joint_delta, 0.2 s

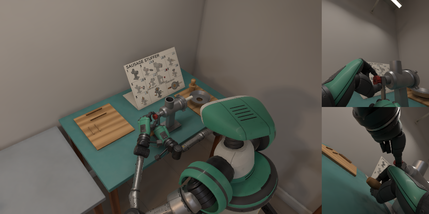R joints 61 22 -82 112 -43 -98 81, 558 -16 35, 76 -22 -61, 60 -9 79, 0, tips 16 36 122, 17 49 124, 7 45 63, -10 43 56, -22 42 51. L joints 53 47 -52 114 -148 -7 -120, 546 -24 156, 22 -93 -29, -61 10 -78, 13, tips 16 -27 124, 15 -65 126, 6 -45 62, -10 -42 56, -22 -42 51. Torso joints 136. Base. Camera -71 677 1070, 47 -57 -67, -75 -67 4

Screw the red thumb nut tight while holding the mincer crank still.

R500503501505501500498501t500523490i504483492r500500500l501499501 L499493491477509442445487t502462483i508539480m500500500r500500500l501501500 B500500500
